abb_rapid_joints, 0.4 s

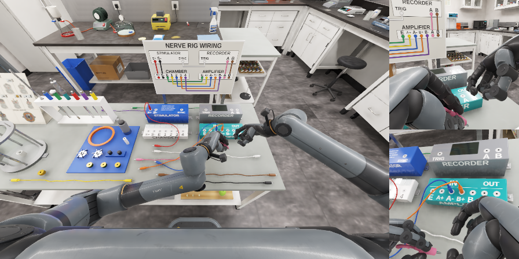R joints 5 69 -20 125 82 -60 63, 454 -189 154, -37 67 -64, 85 -3 -52, 9, tips 18 28 108, 26 64 109, 6 43 75, -13 40 67. L joints 20 27 -68 117 -17 -53 98, 436 -133 151, 12 -64 -76, -98 4 -19, 1, tips 16 -37 123, 24 -55 125, 6 -54 124, -14 -43 56. Torso joints 715. Base. Head 0 52. Camera 126 0 662, 62 0 -79, 0 -100 0
T_ROB_R: MoveAbsJ [5.0,69.3,-19.6,125.4,81.5,-60.0,62.6], vmax, fine, tool0;
T_ROB_R: g_MoveTo 9.3;
T_ROB_R: Set_thumb [17.6,27.9,107.9];
T_ROB_R: Set_index [25.5,64.1,108.9];
T_ROB_R: Set_middle [5.6,43.3,75.0];
T_ROB_R: Set_ring [-13.1,40.5,66.6];
T_ROB_L: MoveAbsJ [19.7,27.1,-68.0,117.3,-16.6,-53.0,98.5], vmax, fine, tool0;
T_ROB_L: g_MoveTo 1.0;
T_ROB_L: Set_thumb [16.4,-36.8,123.3];
T_ROB_L: Set_index [24.2,-55.0,125.3];
T_ROB_L: Set_middle [5.6,-53.6,124.1];
T_ROB_L: Set_ring [-13.5,-42.7,56.4];
Set_torso [714.7];
Set_base [0.0,0.0,0.0];
Set_head [0.0,51.9];

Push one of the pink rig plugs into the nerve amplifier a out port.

T_ROB_R: MoveAbsJ [-2.3,77.2,-17.5,130.1,66.8,-57.5,67.8], vmax, fine, tool0;
T_ROB_R: Set_thumb [17.3,27.3,107.7];
T_ROB_R: Set_index [25.8,64.7,108.8];
T_ROB_R: Set_middle [5.6,43.4,75.1];
T_ROB_R: Set_ring [-13.2,40.7,66.2];
T_ROB_L: MoveAbsJ [32.4,23.9,-69.5,110.2,-6.3,-56.8,90.5], vmax, fine, tool0;
T_ROB_L: g_MoveTo 0.0;
T_ROB_L: Set_thumb [18.7,-57.1,115.1];
T_ROB_L: Set_index [23.2,-42.5,120.3];
T_ROB_L: Set_middle [5.6,-44.8,119.9];
T_ROB_L: Set_ring [-13.4,-42.7,56.3];
